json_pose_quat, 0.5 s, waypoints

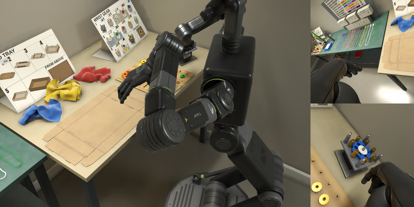R 265 -476 129, 1 0 -100, 2 -100 0, 37, tips 15 11 124, 15 82 126, 7 44 74, -10 40 65, -22 39 59. L 276 240 387, 0 1 -100, -94 -34 0, 96, tips 15 12 123, 21 -106 124, 4 -106 125, -13 -107 122, -28 -104 102. Base. Camera -34 1056 1069, 23 -74 -64, -96 -27 -3
{"right": {"position": [0.265, -0.476, 0.129], "rotation": [0.002, 1.000, 0.011, 0.005], "gripper": 0.037, "thumb": [0.015, 0.011, 0.124], "index": [0.015, 0.082, 0.126], "middle": [0.007, 0.044, 0.074], "ring": [-0.010, 0.040, 0.065], "little": [-0.022, 0.039, 0.059]}, "left": {"position": [0.276, 0.240, 0.387], "rotation": [0.002, -0.819, 0.574, 0.001], "gripper": 0.096, "thumb": [0.015, 0.012, 0.123], "index": [0.021, -0.106, 0.124], "middle": [0.004, -0.106, 0.125], "ring": [-0.013, -0.107, 0.122], "little": [-0.028, -0.104, 0.102]}, "base": [0.000, 0.000, 0.000]}

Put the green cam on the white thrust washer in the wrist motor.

{"right": {"position": [0.257, -0.436, 0.052], "rotation": [-0.002, 0.997, -0.079, -0.001], "thumb": [0.015, 0.012, 0.125], "index": [0.015, 0.080, 0.126], "ring": [-0.010, 0.040, 0.066], "little": [-0.021, 0.039, 0.059]}, "left": {"position": [0.277, 0.239, 0.387]}}
